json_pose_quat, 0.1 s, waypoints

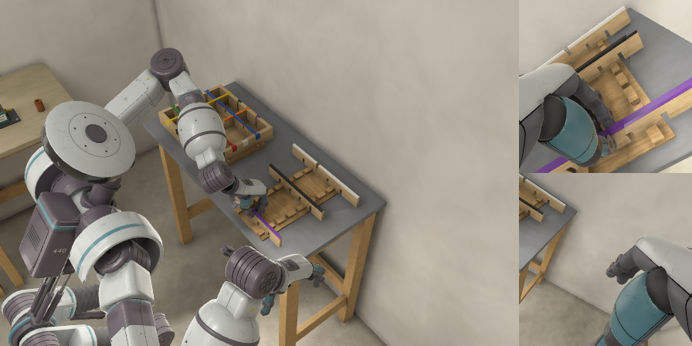R 377 -582 297, 0 0 -100, 100 0 0, 119, tips 21 -14 152, 30 130 154, 6 130 155. L 569 -157 56, 0 -1 -100, -100 0 0, 3, tips 22 -46 153, 33 -70 154, 9 -70 154. Base. Camera -40 -1067 1366, 40 57 -72, 81 -59 -2
{"right": {"position": [0.377, -0.582, 0.297], "rotation": [0.000, -0.707, -0.707, 0.000], "gripper": 0.119, "thumb": [0.021, -0.014, 0.152], "index": [0.030, 0.130, 0.154], "middle": [0.006, 0.130, 0.155]}, "left": {"position": [0.569, -0.157, 0.056], "rotation": [0.005, 0.708, -0.706, 0.003], "gripper": 0.003, "thumb": [0.022, -0.046, 0.153], "index": [0.033, -0.070, 0.154], "middle": [0.009, -0.070, 0.154]}, "base": [0.000, 0.000, 0.000]}

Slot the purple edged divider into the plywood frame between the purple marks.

{"left": {"position": [0.569, -0.157, 0.096], "rotation": [0.000, 0.711, -0.703, -0.001], "gripper": 0.000, "thumb": [0.026, -0.076, 0.140], "index": [0.031, -0.056, 0.148], "middle": [0.008, -0.055, 0.147]}, "base": [0.000, 0.000, 0.001]}
